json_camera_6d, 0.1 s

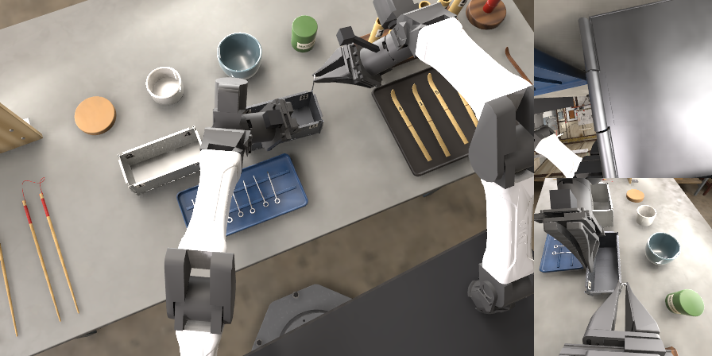R 104 -204 887, -70 28 66, -14 -96 26, 11. L 60 -102 929, 86 -17 48, -27 -95 16, 4. Camera 924, 0 -27 -96
{"right": {"position": [0.104, -0.204, 0.887], "rotation": [-0.704, -0.084, -0.705, -0.141, -0.957, 0.255], "gripper": 0.011}, "left": {"position": [0.060, -0.102, 0.929], "rotation": [-0.428, 0.273, 0.861, -0.274, -0.948, 0.164], "gripper": 0.004}}

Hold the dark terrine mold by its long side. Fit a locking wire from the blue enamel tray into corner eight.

{"right": {"position": [0.105, -0.201, 0.896], "rotation": [-0.712, -0.078, -0.698, -0.140, -0.958, 0.251], "gripper": 0.006}, "left": {"position": [0.060, -0.102, 0.929], "rotation": [-0.428, 0.273, 0.862, -0.275, -0.947, 0.163], "gripper": 0.000}}
